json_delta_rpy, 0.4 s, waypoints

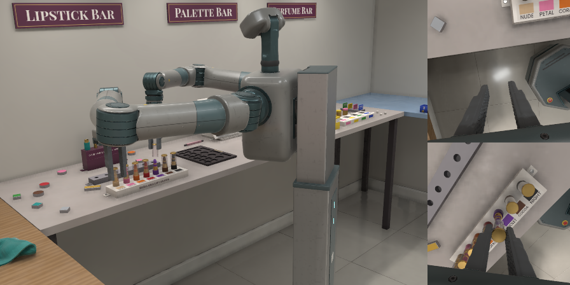R 526 31 144, -1 12 -99, -100 -8 0, 24. L 482 356 136, 0 0 -100, -43 -90 0, 36. Base. Camera -384 1532 622, 38 -89 -26, -92 -39 -3

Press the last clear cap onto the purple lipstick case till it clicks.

{"right": {"position": {"x": 1.8, "y": -1.0, "z": -34.6}, "rotation": {"roll": -0.1, "pitch": 0.0, "yaw": -0.1}, "grip": 0.01}, "left": {"position": {"x": 0.1, "y": 0.1, "z": -0.1}, "rotation": {"roll": 0.1, "pitch": -0.2, "yaw": 0.0}}, "base": {"forward": -0.1, "left": -0.2, "turn_left": 0.0}}
